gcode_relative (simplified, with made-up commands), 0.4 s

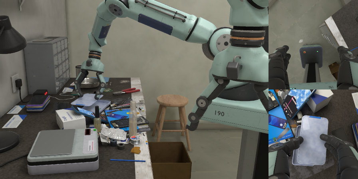R 110 -822 830, 36 6 -93, 31 -95 6, 62, tips 0 -44 176, 15 31 176, -15 50 178. L 528 -68 982, 0 0 -100, 0 -100 0, 152, tips 0 92 177, 15 -91 178, -15 -91 178. Camera 1071 17 1216, -82 -50 -27, -52 86 1

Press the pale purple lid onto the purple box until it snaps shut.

T1 G91 G1 X-29.1 Y15.3 Z-18.5 A-0.1 B-0.2 C-1.1 S46.9
